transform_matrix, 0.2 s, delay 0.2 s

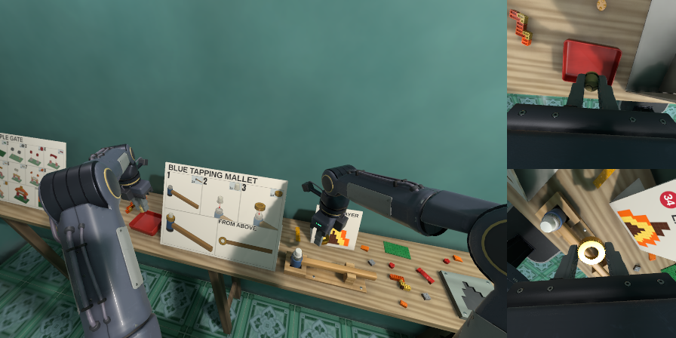R 487 -85 131, 0 0 -100, 85 -53 0, 39. L 477 555 100, 0 -1 -100, 0 -100 1, 19. Base. Camera 58 23 680, 77 20 -60, 25 -97 0
right matrix: 0.530 0.848 0.003 0.487 0.848 -0.529 -0.004 -0.085 -0.002 0.004 -1.000 0.131; gripper: 0.039
left matrix: 1.000 0.003 -0.003 0.477 0.003 -1.000 -0.005 0.555 -0.003 0.005 -1.000 0.100; gripper: 0.019
base: 0.000 0.000 0.000

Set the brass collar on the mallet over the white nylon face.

right matrix: -0.013 1.000 0.003 0.472 1.000 0.013 -0.005 -0.069 -0.005 0.003 -1.000 0.131; gripper: 0.000
left matrix: 1.000 0.003 -0.003 0.477 0.003 -1.000 -0.003 0.555 -0.003 0.003 -1.000 0.100; gripper: 0.000
